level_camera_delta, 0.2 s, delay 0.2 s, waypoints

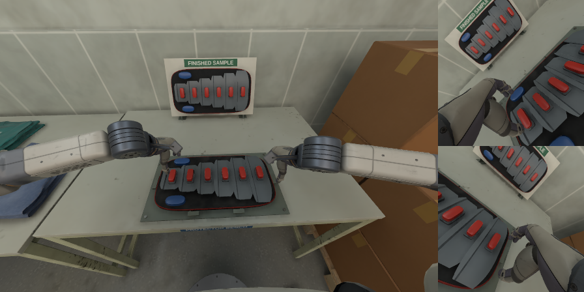R 202 431 322, 0 100 1, -6 -1 100, 70, tips 15 5 124, 24 90 126, 8 91 126, -10 40 66, -22 39 59. L -172 414 346, 0 100 0, -16 0 -99, 70, tips 15 -4 125, 24 -89 125, 7 -90 125, -10 -40 66, -21 -39 59. Base. Head -4 44. Camera 539, 0 69 72, 100 0 0

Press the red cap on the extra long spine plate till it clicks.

R563464510499501500501t500499500i499500500m499500499r500500500l501500500 L415484492500499500501t500501500i500499500m500500500r500500500l500500500 B500500500 E501500
